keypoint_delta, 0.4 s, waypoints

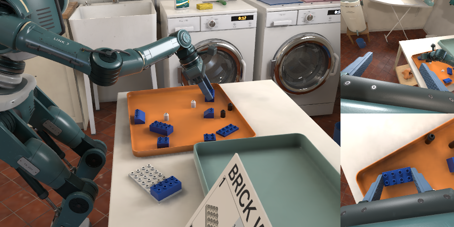R 113 485 1091, 47 88 -7, -13 -1 -99, 62. L -98 132 1437, 83 50 -26, -32 4 -95, 110. Base. Camera 510, -2 46 89, 100 5 0

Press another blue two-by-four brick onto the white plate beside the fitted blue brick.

R497463493500499490501500510 B500500500
